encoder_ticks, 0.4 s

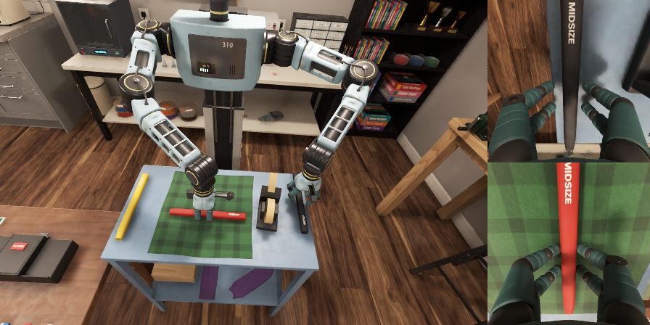R joints 78 0 -105 52 -91 71 -126, 533 5 21, 0 0 -100, 100 0 0, 20, tips 19 -18 131, 19 18 132, -19 18 131, -19 -18 131. L joints 84 66 -112 100 -98 64 -54, 443 342 21, 0 0 -100, 0 -100 0, 39, tips 19 27 131, 19 -28 131, -19 -28 131, -19 28 131. Torso joints 758. Base. Camera 921 107 696, -69 2 -73, -4 100 6
2936,2051,854,2642,1015,2854,610,20,19,-18,131,19,18,132,-19,18,131,-19,-18,131,3004,2799,776,3180,937,2772,1432,39,19,27,131,19,-28,131,-19,-28,131,-19,28,131,758,0,0,2048

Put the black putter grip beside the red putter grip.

2936,2051,854,2642,1015,2854,610,44,19,-32,130,19,30,131,-19,30,130,-19,-29,130,3004,2799,776,3180,937,2772,1432,18,19,14,129,19,-11,128,-19,-11,128,-19,11,128,758,0,0,2048
